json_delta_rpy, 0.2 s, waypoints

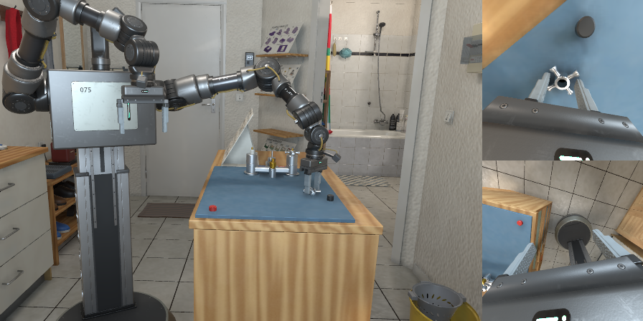R 453 61 1144, 0 0 -100, 0 -100 0, 110. L 434 685 892, -1 -1 -100, 30 -95 0, 48. Base. Camera 1547 -173 1292, -87 44 -21, 44 90 3

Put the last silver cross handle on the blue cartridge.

{"right": {"position": {"x": -0.3, "y": -0.3, "z": 0.1}}, "left": {"position": {"x": 0.1, "y": 0.3, "z": -4.4}, "rotation": {"roll": 0.0, "pitch": -0.2, "yaw": 0.0}}, "base": {"forward": -0.2, "left": -0.2, "turn_left": 0.0}}
